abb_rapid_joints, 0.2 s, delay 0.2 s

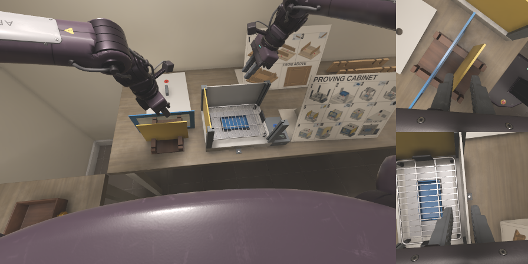R joints 116 39 -129 74 -57 39 -139, 607 -245 262, 6 34 -94, 100 -1 6, 25. L joints 122 30 -127 112 -48 13 -70, 479 75 229, 13 -21 -97, -87 -50 -1, 23. Torso joints 894. Base. Head -6 60. Camera 123 -8 687, 49 -5 -87, -10 -100 0
T_ROB_R: MoveAbsJ [115.5,39.3,-128.7,74.2,-56.7,38.7,-139.2], vmax, fine, tool0;
T_ROB_R: g_MoveTo 24.5;
T_ROB_L: MoveAbsJ [121.6,30.5,-127.1,111.6,-47.8,12.8,-69.7], vmax, fine, tool0;
T_ROB_L: g_MoveTo 23.4;
Set_torso [893.7];
Set_base [0.0,0.0,0.0];
Set_head [-5.7,60.1];

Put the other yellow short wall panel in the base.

T_ROB_R: MoveAbsJ [115.7,39.3,-128.7,74.2,-56.8,38.8,-139.2], vmax, fine, tool0;
T_ROB_L: MoveAbsJ [119.7,41.7,-125.5,112.5,-51.3,15.3,-95.0], vmax, fine, tool0;
Set_torso [892.5];
Set_base [0.0,0.1,0.0];
